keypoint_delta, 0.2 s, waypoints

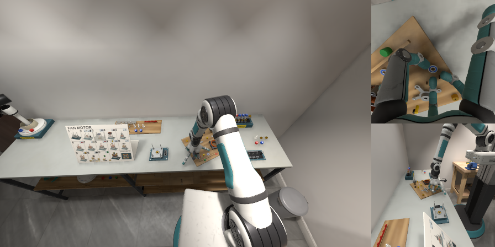R 67 938 487, 0 100 0, -49 1 87, 31, tips 0 -24 133, 113 -37 129, 14 19 132, -14 18 133, -113 -36 129. Base. Camera 1808, 0 76 65, 100 0 0

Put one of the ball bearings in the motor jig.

R501506501501500496497500503t500500500i499500500m500500500r500500500l500500500 B500500500
